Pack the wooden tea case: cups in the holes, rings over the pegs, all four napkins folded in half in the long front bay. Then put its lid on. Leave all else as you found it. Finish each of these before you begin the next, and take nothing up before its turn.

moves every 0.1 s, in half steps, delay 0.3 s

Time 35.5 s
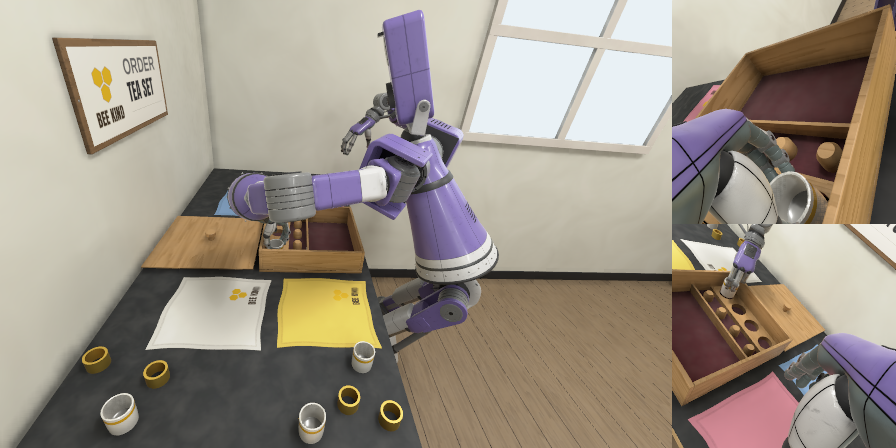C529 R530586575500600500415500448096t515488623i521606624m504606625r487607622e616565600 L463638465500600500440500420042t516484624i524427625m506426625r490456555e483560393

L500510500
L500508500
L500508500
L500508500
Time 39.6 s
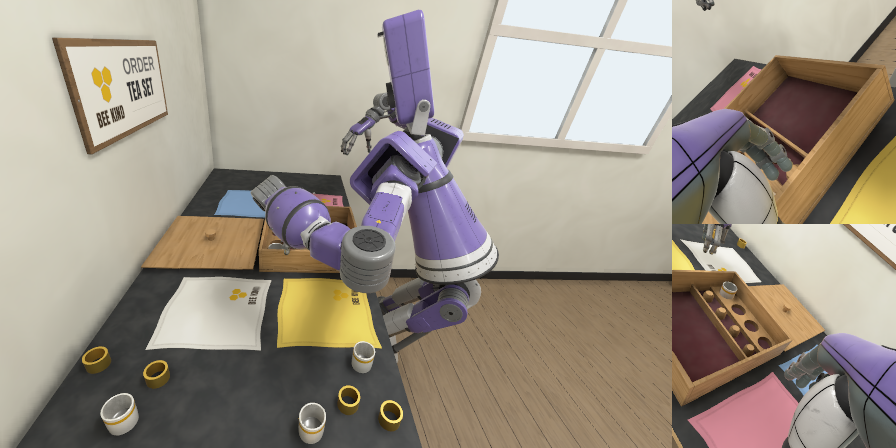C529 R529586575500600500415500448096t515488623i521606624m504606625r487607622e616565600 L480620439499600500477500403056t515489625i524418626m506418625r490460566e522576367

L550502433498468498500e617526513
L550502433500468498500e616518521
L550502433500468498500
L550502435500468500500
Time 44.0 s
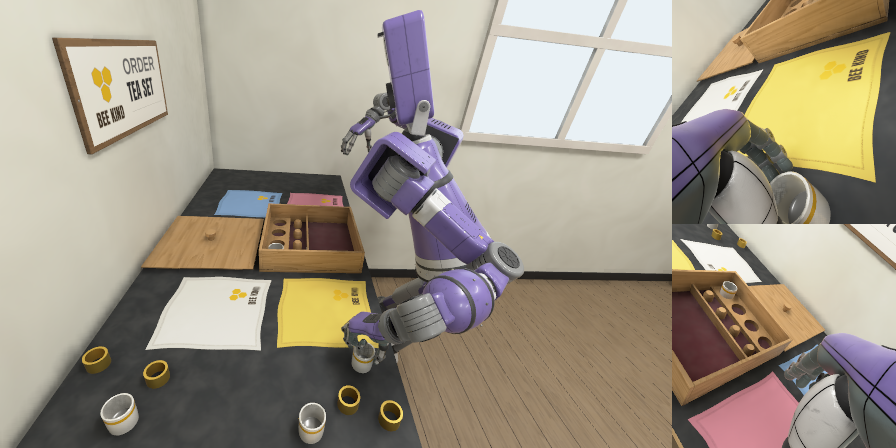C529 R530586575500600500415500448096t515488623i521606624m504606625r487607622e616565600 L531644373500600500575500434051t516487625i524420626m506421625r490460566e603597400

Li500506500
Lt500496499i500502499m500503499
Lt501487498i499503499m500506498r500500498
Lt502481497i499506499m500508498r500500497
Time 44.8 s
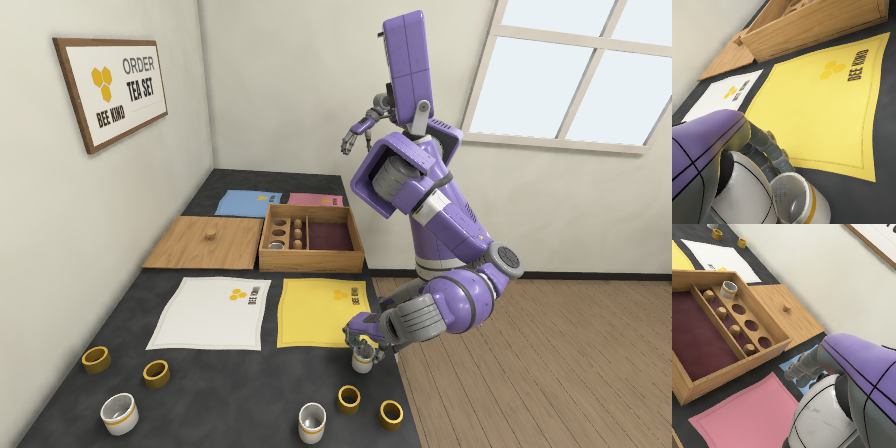C529 R530586575500600500415500448096t515488623i521606624m504606625r487607622e616565600 L531644373500600500575500434043t515484624i524426625m506425625r490460564e603597400

Lr500500497
hold
L500492500r500499497
L500476500
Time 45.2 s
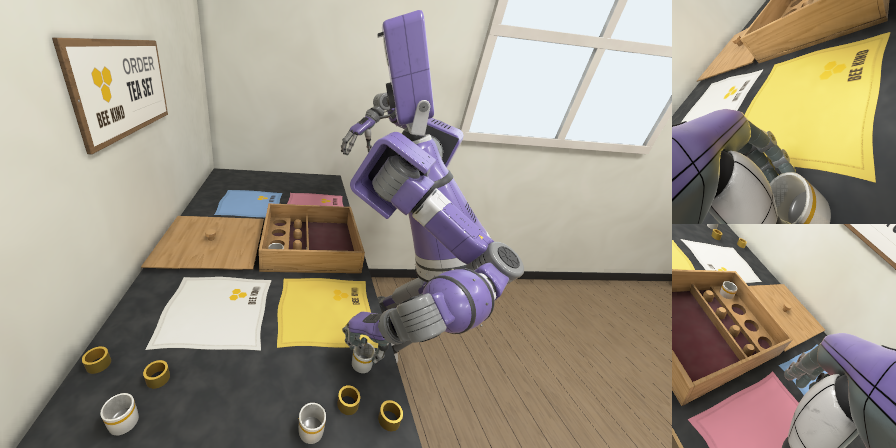C529 R530586575500600500415500448096t515488623i521606624m504606625r487607622e616565600 L531644373500600500575500434042t515484624i524427625m506426625r490460560e603597400

L500456500500500498500
L500440500r500499499
L493430510502504500500
L480430533502510500500
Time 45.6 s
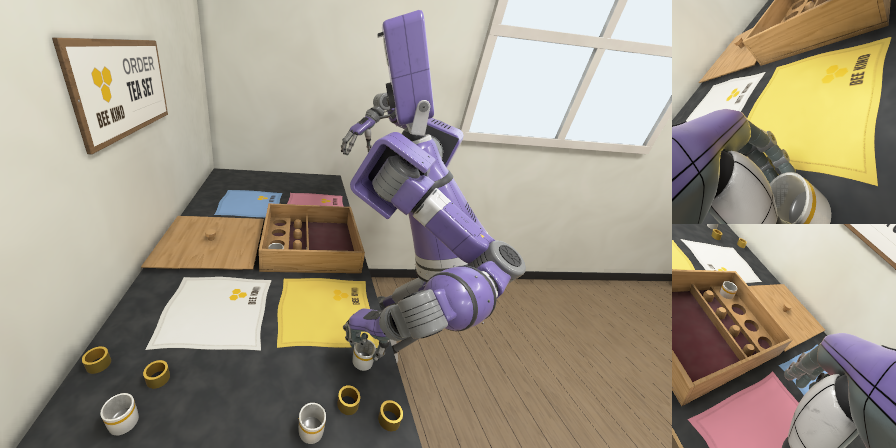C529 R530586575500600500415500448096t515488623i521606624m504606625r487607622e616565600 L531639373500600500575500434042t515484624i524427625m506426626r490459557e603595399

L469438552500516500500r500499499
L464448564500522500500
L460458571502524500500
L458468573502524500500
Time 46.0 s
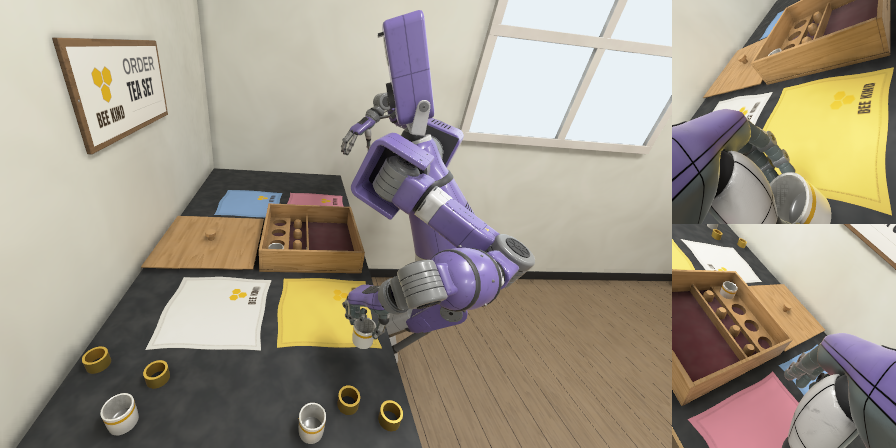C529 R530586575500600500415500448096t515488623i521606624m504606625r487607622e616565600 L528625378501600500571500430042t515484624i524427625m506426626r490458557e603590396

L455476575500526500500
L453484577500526502500
L453490577502524502500
L451496575502524500500
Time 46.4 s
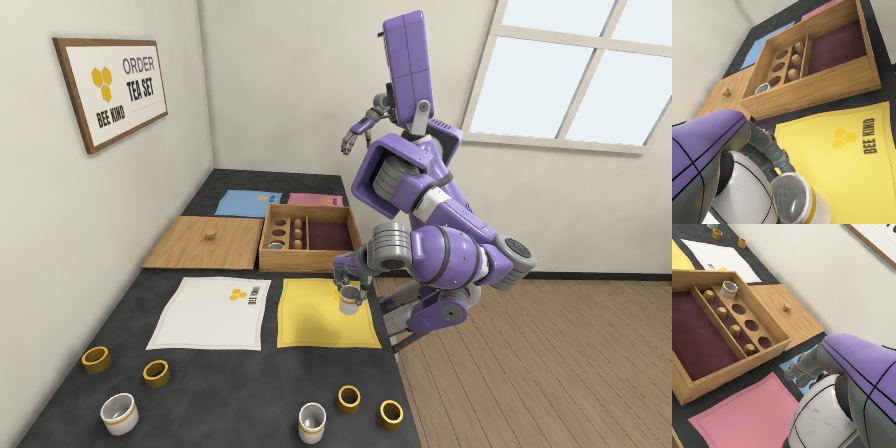C529 R530586575500600500415500448096t515488623i521606624m504606625r487607622e616565600 L519617394501600500557499418042t515484624i524427625m506426626r490457556e599586389

L449498575502526500500
L444500574502524502500
L443500576500524502500
L442500574500524502500
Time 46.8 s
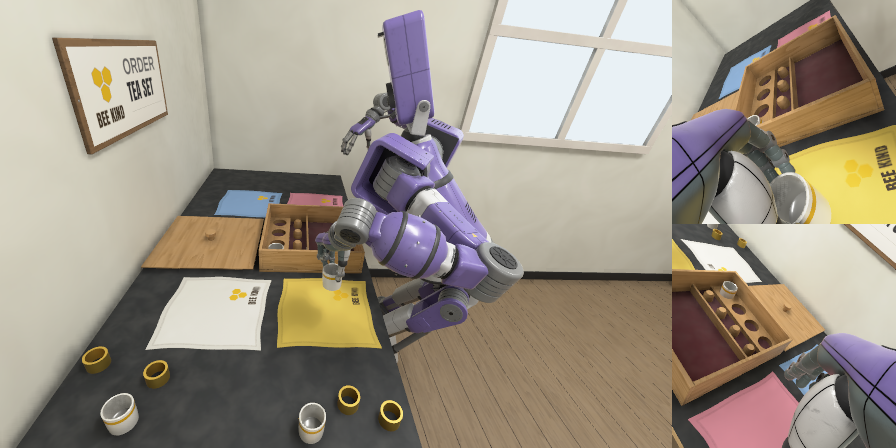C529 R530586575500600500415500448096t515488623i521606624m504606625r487607622e616565600 L508615410501600500540499408042t515484624i524427625m506426626r490457556e586585378

L440500574500524502500e372476468
L440498574502524500500e368472478
L442498572502524500500e369472492
L442500572502524502500e374466504
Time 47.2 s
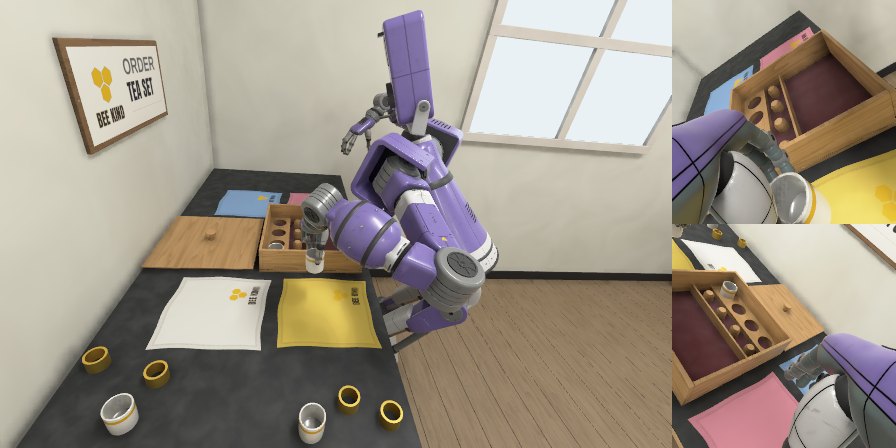C529 R530586575500600500415500448096t515488623i521606624m504606625r487607622e616565600 L495615427501600499522499403042t515484624i524427625m506426626r490457556e562583367

L443500576500524502500e373458514
L444500574500522502500
L447500575502522502500
L449498577502522502500
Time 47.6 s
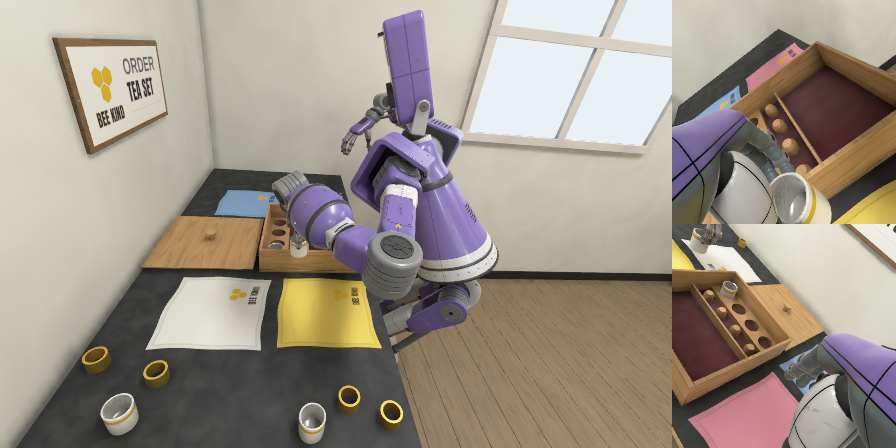C529 R530586575500600500415500448096t515488623i521606624m504606625r487607622e616565600 L483615443501600500504499400042t515484624i524427625m506426626r490457556e532576365

L453500579500520502500
L457502585500520502500
L463510582502518502500
L467520580502518502500e424478573
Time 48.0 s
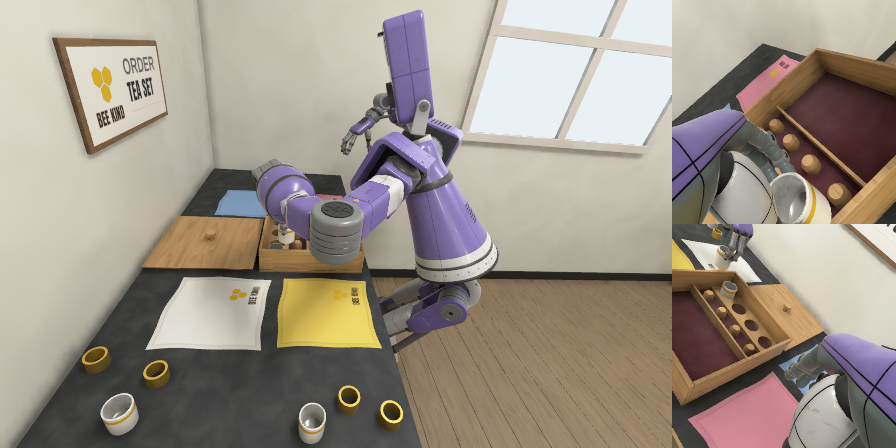C529 R530586575500600500415500448096t515488623i521606624m504606625r487607622e616565600 L471615460501600499486499401042t515484624i524427625m506426626r490457556e507566373

L474536572502516500500e434492572
L482550559502510500500e454504561
L486556537502506502500e470508540
L493556514e482506527
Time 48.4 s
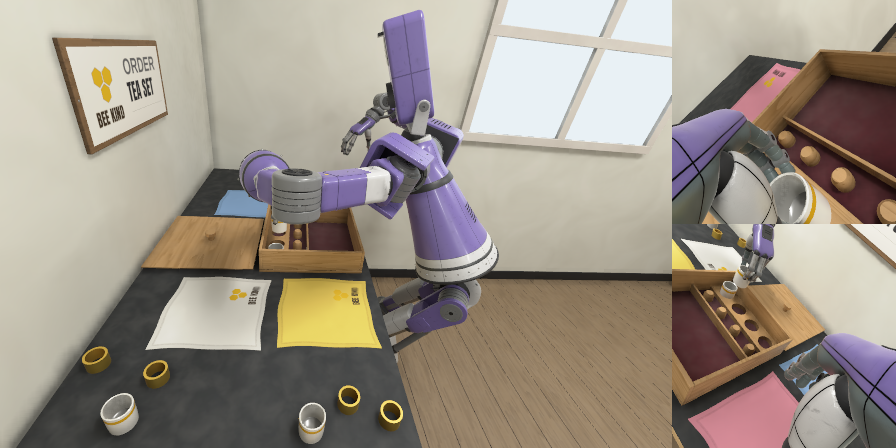C529 R530586575500600500415500448096t515488623i521606624m504606625r487607622e616565600 L463618478501600499472499404042t515484624i524427625m506426626r490457556e487558389

L498546500
L500536498
L500522498
L500508500
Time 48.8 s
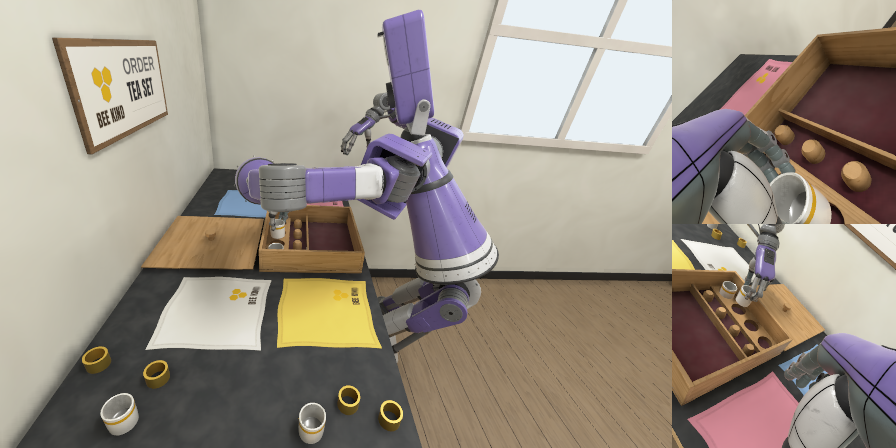C529 R530586575500600500415500448096t515488623i521606624m504606625r487607622e616565600 L461631485501600500468500405042t515484624i524427625m506426626r490457556e478559399

hold
hold
hold
L500500500
L500502500
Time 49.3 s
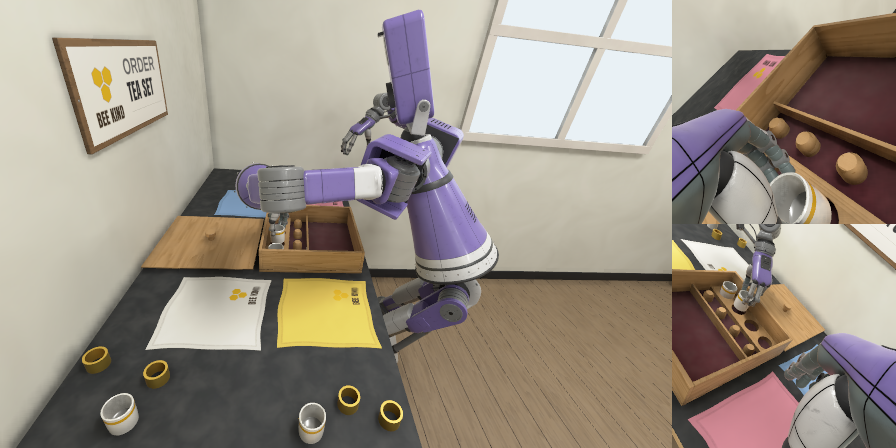C529 R530586575500600500415500448096t515488623i521606624m504606625r487607622e616565600 L461634485500600500468500405042t515484624i524427625m506426626r490457556e478560400

L500504500
L500506502500502500500
L500508502
L500510500
L500512500e496494506
L500512500e495490510
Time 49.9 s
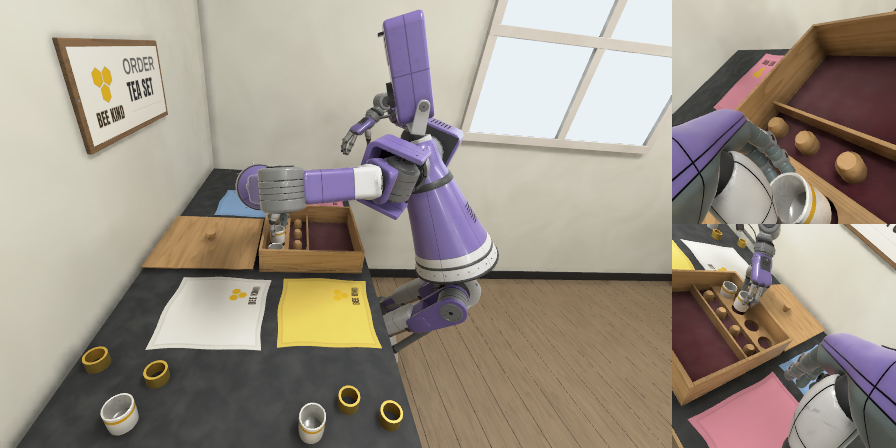C529 R530586575500600500415500448096t515488623i521606624m504606625r487607622e616565600 L461635485500600500468500405042t515484624i524427625m506426626r490457556e478560400

L498510500
L500508500m500510497
L500510500
L500510500
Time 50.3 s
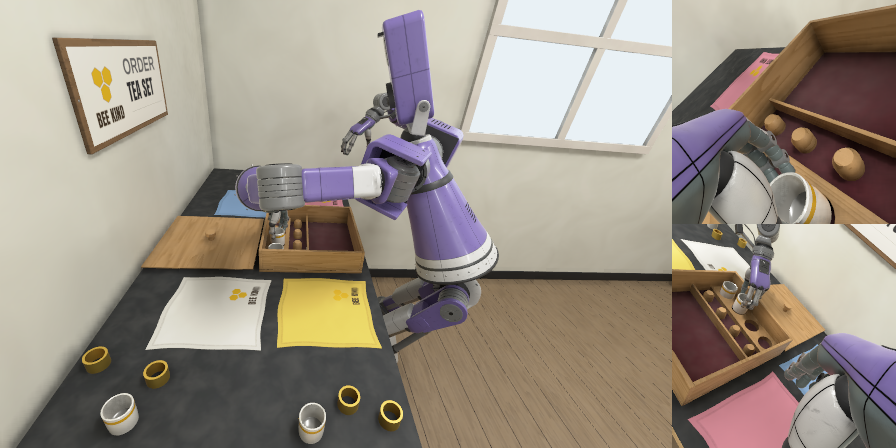C529 R530586575500600500415500448096t515488623i521606624m504606625r487607622e616565600 L461638485500600500468500405042t515484624i524427625m506426626r490457556e477559402

L500498500
hold
hold
hold
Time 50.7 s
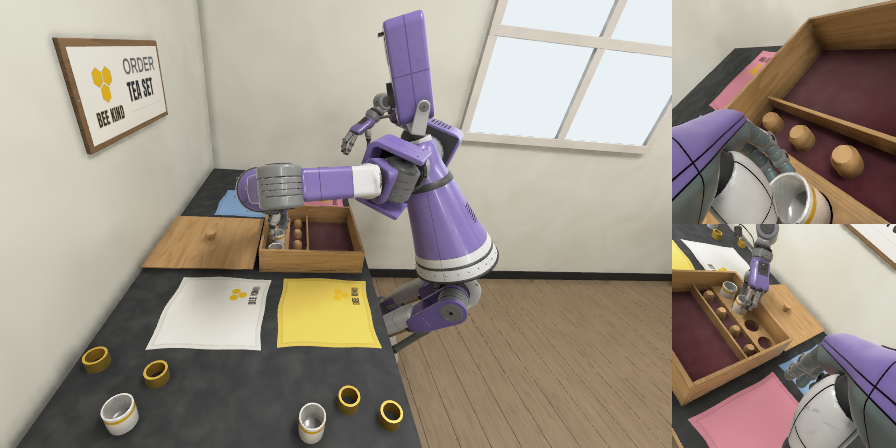C529 R530586575500600500415500448096t515488623i521606624m504606625r487607622e616565600 L461639485500600500468500405042t515485624i524428625m506427625r490457556e477560402

L500500500
hold
hold
L500502498
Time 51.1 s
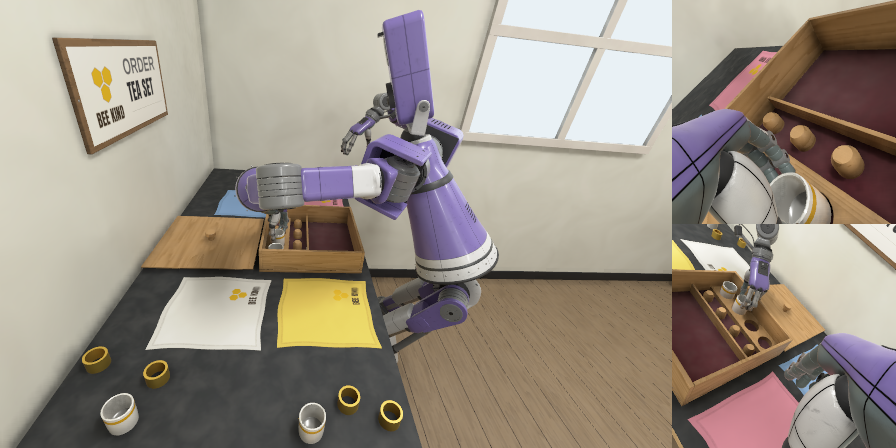C529 R530586575500600500415500448096t515488623i521606624m504606625r487607622e616565600 L461639485500600500468500405042t515485624i524427625m506427625r490457556e477560402

L500502498498500502500
L500504498
L500506500
L500510500
L500512500
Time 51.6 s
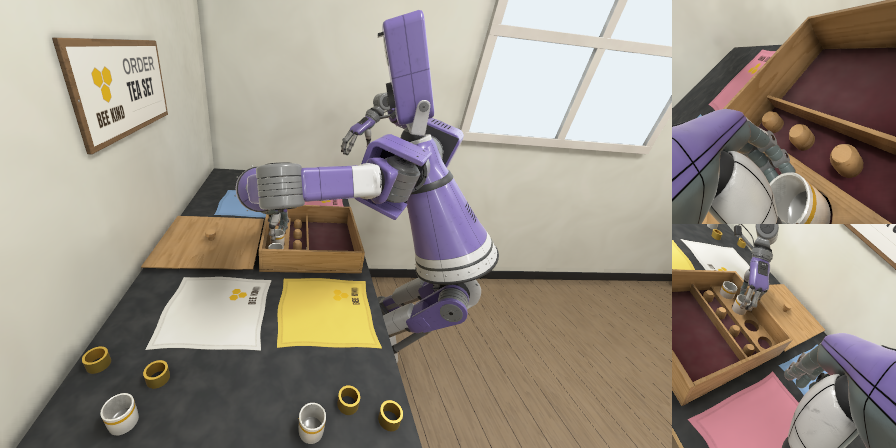C529 R530586575500600500415500448096t515488623i521606624m504606625r487607622e616565600 L461639485499600500468499405042t515485624i524427625m506427625r490457556e477560402

L498498500
hold
hold
hold
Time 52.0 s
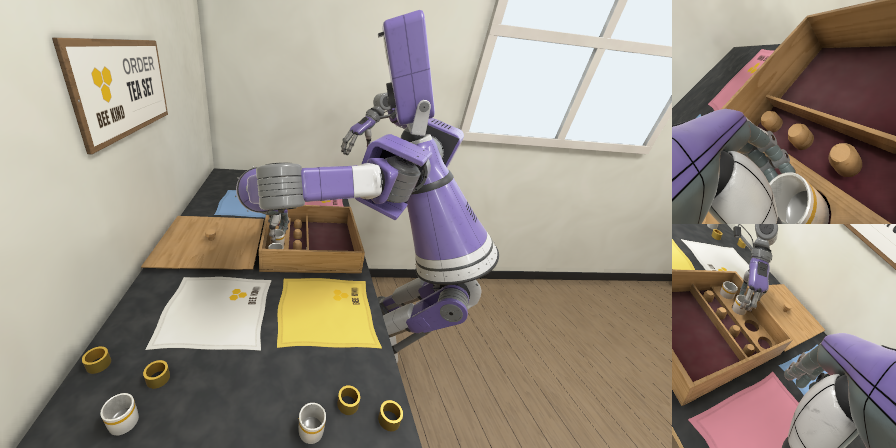C529 R530586575500600500415500448096t515488623i521606624m504606625r487607622e616565600 L461639485499600500467499405042t515485624i524428625m506427625r490457556e477559402

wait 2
L500500500
hold
L502500498
L502500498502498500500
L500502498
L500504500
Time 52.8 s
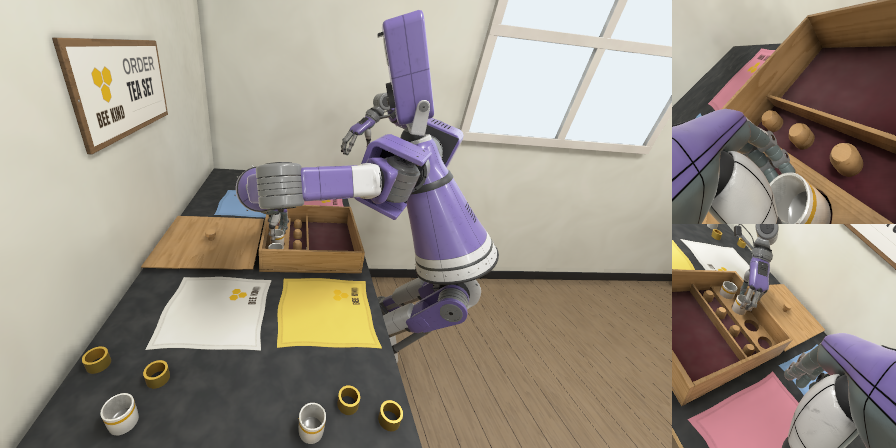C529 R530586575500600500415500448096t515488623i521606624m504606625r487607622e616565600 L461639485499600499468499405042t515485624i524428625m506427625r490457556e477559402

L500506500
L500506500
L500506500
L500504500
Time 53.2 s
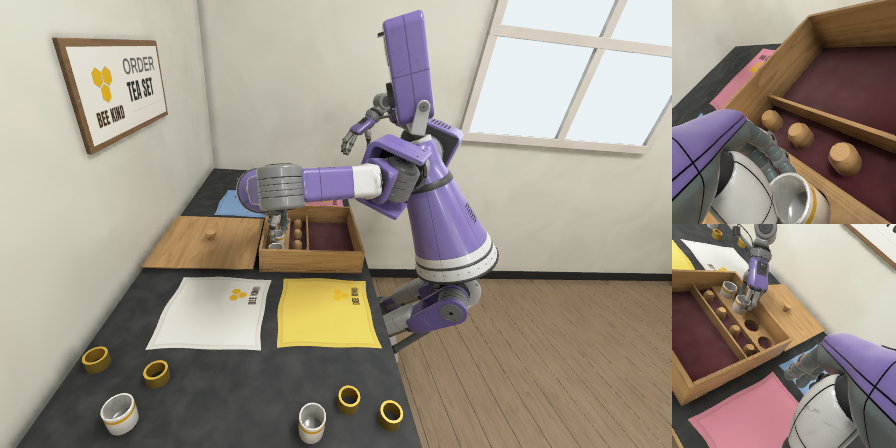C529 R530586575500600500415500448096t515488623i521606624m504606625r487607622e616565600 L461640484500600500469500405042t515485624i524428625m506427625r490457556e477560401

L500504500
L500504500
hold
L500504500
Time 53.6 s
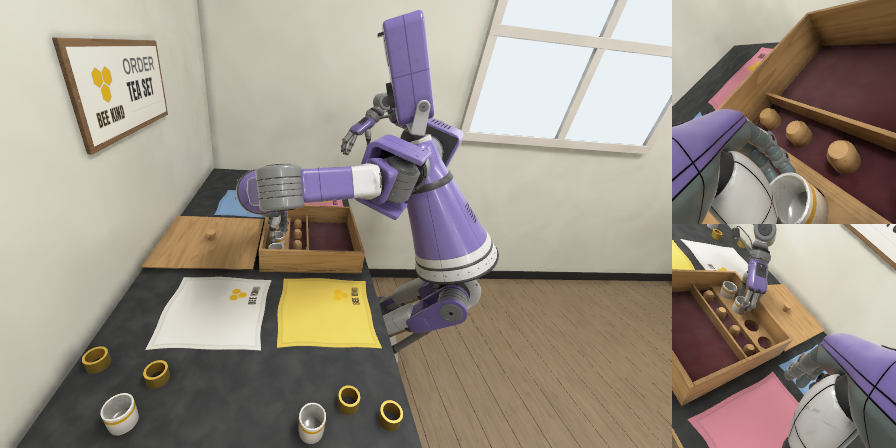C529 R530586575500600500415500448096t515488623i521606624m504606625r487607622e616565600 L461641484500600500468500405042t515485624i524428625m506427625r490457556e477560402

hold
hold
L500500500
hold
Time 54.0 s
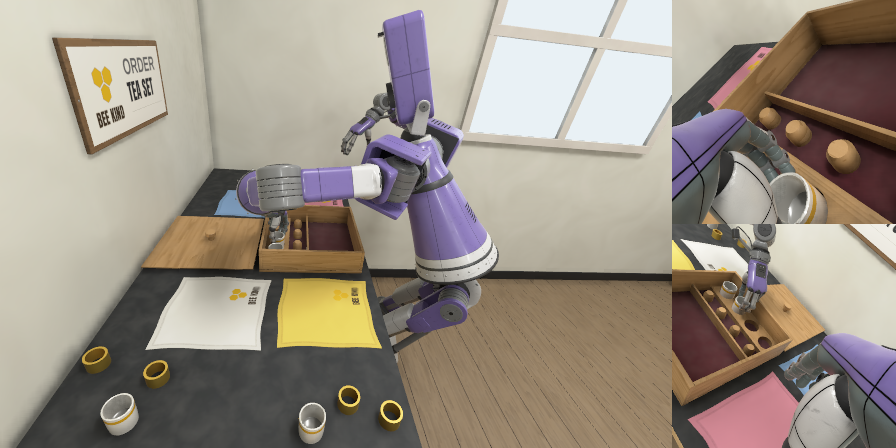C529 R530586575500600500415500448096t515488623i521606624m504606625r487607622e616565600 L461641484499600500468500405042t515485624i524428625m506427625r490457556e477560402

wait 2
Li499506499
Lt501491499i499503500m500504499
Lt500501500i500500499m500500501
Li500499500m500499500
Lt500502500i500499500m500499500
Lt500502500i500498500m500498499
Lt500503500i500497500m500497500
Lt500505500i500492500m500492500r500501504
Lt500502500r500501505
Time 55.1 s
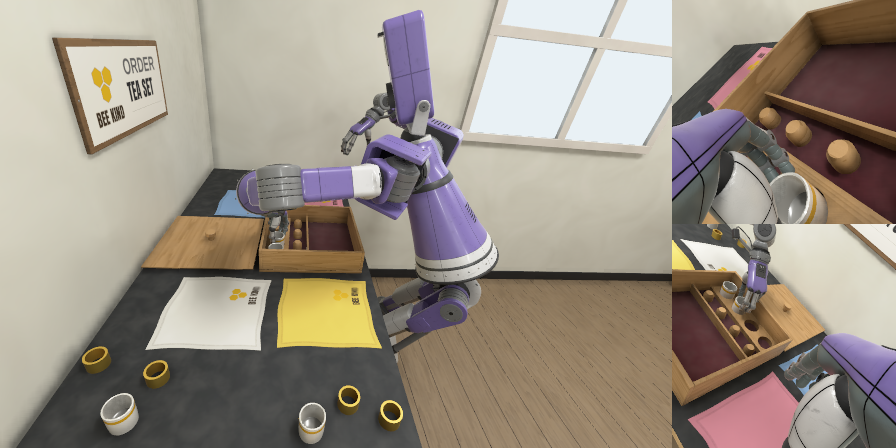C529 R530586575500600500415500448096t515488623i521606624m504606625r487607622e616565600 L461641484499600500468500405047t515487624i524426625m506425625r490457556e477560402

Lr500501506
Lt500499500m500499500r500501506
Lt500499500r500501505
hold
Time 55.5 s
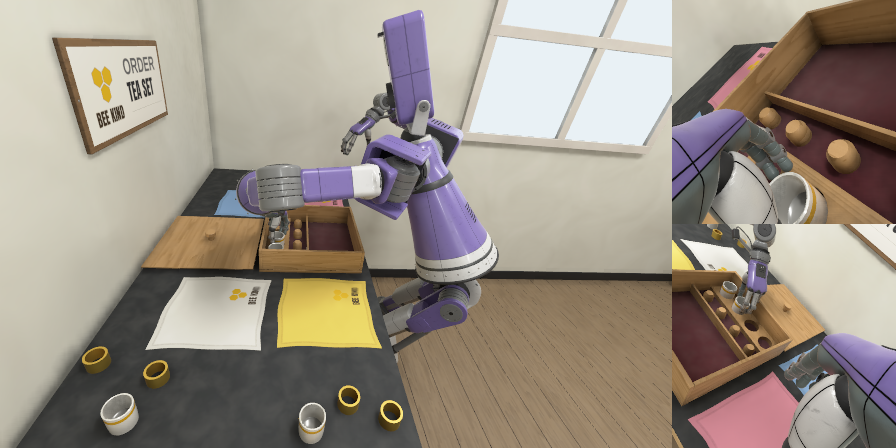C529 R530586575500600500415500448096t515488623i521606624m504606625r487607622e616565600 L461641484500600500468500405058t515491624i524418625m506417625r490458560e477560402

hold
L500486500500502498500
L500468500
L500448498
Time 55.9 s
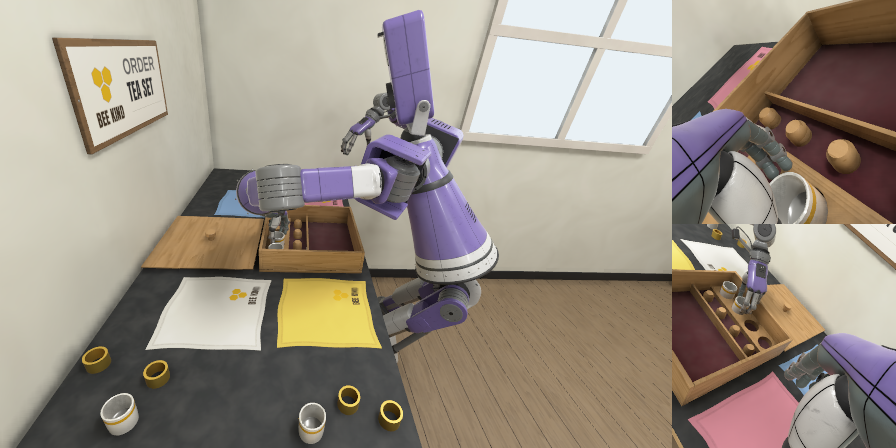C529 R530586575500600500415500448096t515488623i521606624m504606625r487607622e616565600 L461641484500600500468500405057t515490624i524418625m506417625r490459565e477560402

L501434492500498500500
L506430472500492500500
L513436447500486498500
L519454427500480498500
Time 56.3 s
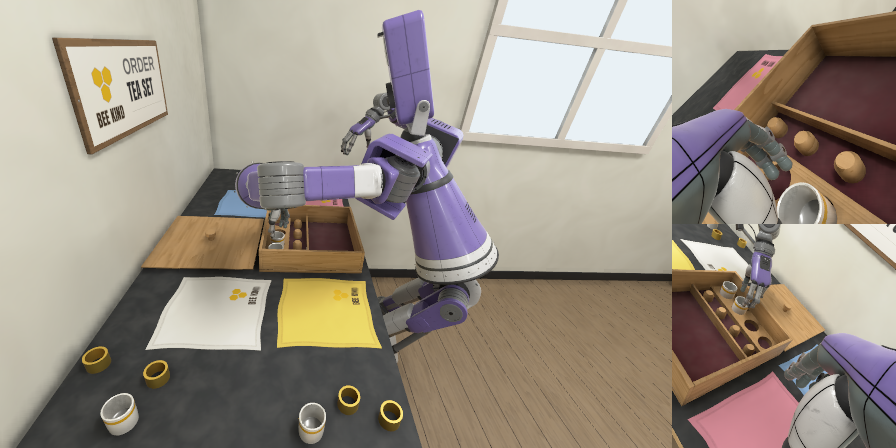C529 R530586575500600500415500448096t515488623i521606624m504606625r487607622e616565600 L461633484500600500468500405057t515490624i524418625m506417625r490459565e478558400

L521476417500478500500
L522492410500476500500
L524498408498476498500
L524500408498478498500
